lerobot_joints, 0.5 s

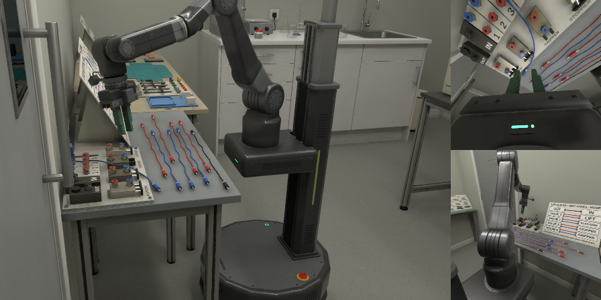R joints -29 43 59 11 82 70, 581 263 160, -14 13 -98, -68 -73 0, 23. Torso joints 364. Base. Camera 650 1490 590, -27 -89 -38, -96 28 4
{"j1.pos": -29.1, "j2.pos": 42.7, "j3.pos": 59.1, "j4.pos": 10.7, "j5.pos": 81.8, "j6.pos": 70.3, "grip.pos": 21, "t1.pos": 364.4, "forward.pos": 0.0, "left.pos": 0.0, "turn_left.pos": 0.0}

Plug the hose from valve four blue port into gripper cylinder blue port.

{"j1.pos": -21.7, "j2.pos": 44.0, "j3.pos": 69.2, "j4.pos": 41.5, "j5.pos": 74.6, "j6.pos": 72.6, "grip.pos": 21, "t1.pos": 364.4, "forward.pos": -0.1, "left.pos": 0.1, "turn_left.pos": 0.0}
